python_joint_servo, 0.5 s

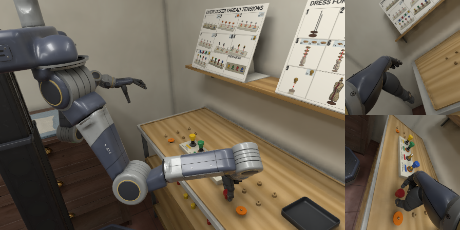R joints 48 33 -18 67 47 -101 -90, 464 -362 45, 0 0 -100, 41 91 0, 22, tips 15 21 124, 15 72 126, 6 44 68, -10 40 59, -22 40 54. L joints 22 -7 30 127 52 -72 -43, 399 350 202, 50 0 -87, -87 0 -50, 96, tips 15 12 123, 21 -106 124, 4 -106 125, -13 -107 122, -28 -104 102. Torso joints 588. Base. Camera 93 -819 589, 36 84 -41, 90 -43 -8
right.servo_j([0.833, 0.580, -0.318, 1.172, 0.829, -1.761, -1.573])
right.gripper.move(0.022)
right.move_thumb(0.015, 0.021, 0.124)
right.move_index(0.015, 0.072, 0.126)
right.move_middle(0.006, 0.044, 0.068)
right.move_ring(-0.010, 0.040, 0.059)
right.move_little(-0.022, 0.040, 0.054)
left.servo_j([0.384, -0.121, 0.517, 2.221, 0.900, -1.258, -0.753])
left.gripper.move(0.096)
left.move_thumb(0.015, 0.012, 0.123)
left.move_index(0.021, -0.106, 0.124)
left.move_middle(0.004, -0.106, 0.125)
left.move_ring(-0.013, -0.107, 0.122)
left.move_little(-0.028, -0.104, 0.102)
torso.move(0.588)
base.move(0.000, 0.000, 0.000)

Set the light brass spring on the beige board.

right.servo_j([0.830, 0.599, -0.310, 1.213, 0.839, -1.806, -1.533])
right.gripper.move(0.023)
right.move_thumb(0.015, 0.020, 0.124)
right.move_index(0.015, 0.073, 0.125)
right.move_middle(0.007, 0.043, 0.075)
right.move_ring(-0.010, 0.041, 0.065)
right.move_little(-0.022, 0.039, 0.059)
